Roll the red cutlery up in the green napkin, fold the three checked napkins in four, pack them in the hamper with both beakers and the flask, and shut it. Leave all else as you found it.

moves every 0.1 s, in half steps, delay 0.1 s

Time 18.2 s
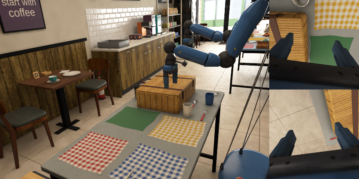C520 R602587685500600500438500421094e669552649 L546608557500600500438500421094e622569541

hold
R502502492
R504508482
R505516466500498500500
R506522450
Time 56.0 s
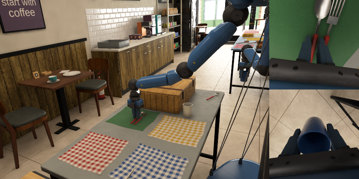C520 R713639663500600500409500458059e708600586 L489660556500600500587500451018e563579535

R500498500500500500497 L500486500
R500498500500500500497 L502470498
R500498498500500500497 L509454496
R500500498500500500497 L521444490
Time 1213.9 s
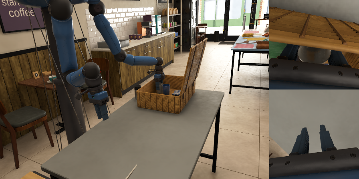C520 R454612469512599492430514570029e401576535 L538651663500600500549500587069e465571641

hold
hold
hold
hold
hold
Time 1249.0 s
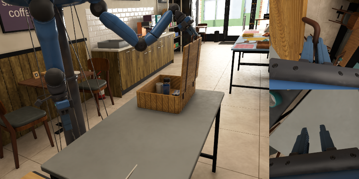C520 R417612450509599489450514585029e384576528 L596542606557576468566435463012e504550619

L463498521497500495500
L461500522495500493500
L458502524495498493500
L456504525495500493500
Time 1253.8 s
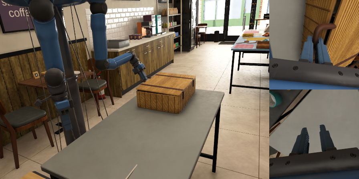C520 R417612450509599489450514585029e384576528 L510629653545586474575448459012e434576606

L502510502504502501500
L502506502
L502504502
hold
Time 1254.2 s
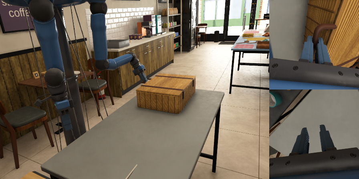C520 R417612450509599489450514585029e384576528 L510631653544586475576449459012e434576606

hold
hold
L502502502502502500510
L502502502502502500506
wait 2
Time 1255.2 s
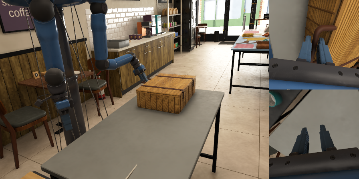C520 R417612450509599489450514585029e384576528 L510631654544587475576450458018e434576606

hold
hold
hold
hold
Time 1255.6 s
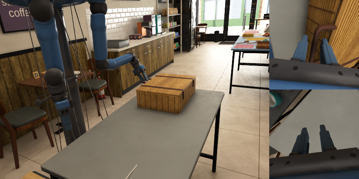C520 R417612450509599489450514585029e384576528 L510631654544587476576450458032e434576606

hold
hold
L496494501
L491484504
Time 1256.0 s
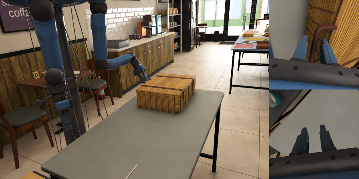C520 R417612450509599489450514585029e384576528 L510631654544587476576450458032e434576606

L489476506
L486470507
L484468509498500500503
L486466509
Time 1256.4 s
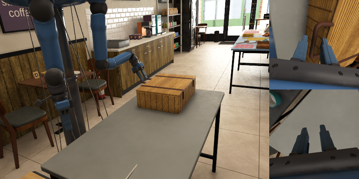C520 R417612450509599489450514585029e384576528 L507625655544587476576450458032e434576605

R500500500500500500540 L495462503500500500516
R500500500500500500540 L508456493500498500500
R500500500500500500540 L517452487500498502518
R500500500500500500540 L522450484498498502500
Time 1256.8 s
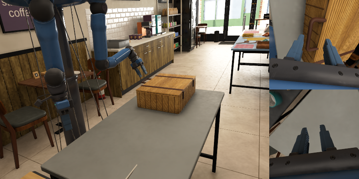C520 R417612450509599489450514585040e384576528 L508615655544587476576450459062e434576606

R500500500500500500540 L524450483498498500521
R500498500500500500536 L524452483498498500500
L522458484498498502511
L517468489
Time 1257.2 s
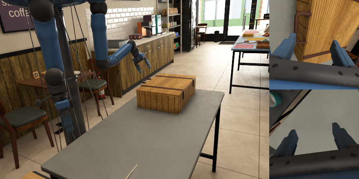C520 R417612450509599489450514585090e384576528 L513605651544587476577450461090e436576608

R500500500 L509480494
hold
hold
hold
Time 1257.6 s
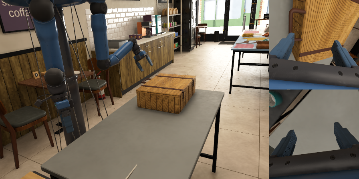C520 R417612450509599489450514585090e384576528 L514602650543587476577450461090e437577609

hold
hold
hold
hold
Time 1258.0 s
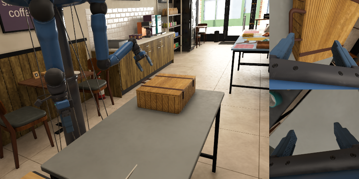C520 R417612450509599489450514585090e384576528 L514602650544587475577450461090e437577609

hold
hold
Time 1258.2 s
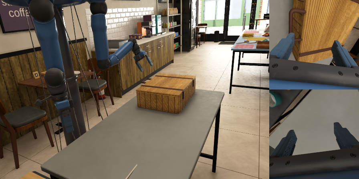C520 R417612450509599489450514585090e384576528 L514602650544587475577450461090e437577609

hold
hold
hold
hold
L500498500
done
